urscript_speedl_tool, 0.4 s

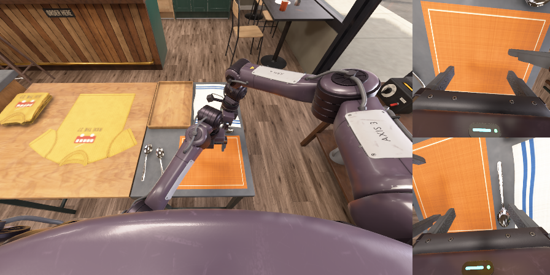R 69 587 428, -21 97 -15, 6 17 98, 110. L 12 586 317, 0 100 0, 100 0 0, 110. Base. Head 0 57. Camera 685, 0 84 54, 100 0 0

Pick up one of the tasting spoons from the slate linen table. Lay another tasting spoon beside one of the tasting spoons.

speedl(in_tool([0.021, 0.070, -0.018, -0.25, -0.35, -0.23]), a=5) # right
rq_move(0) # right
speedl(in_tool([0.000, -0.001, 0.000, 0.00, 0.00, 0.00]), a=5) # left
rq_move(0) # left
set_base([0.000, 0.000, 0.000])
set_head([0.00, 0.00])
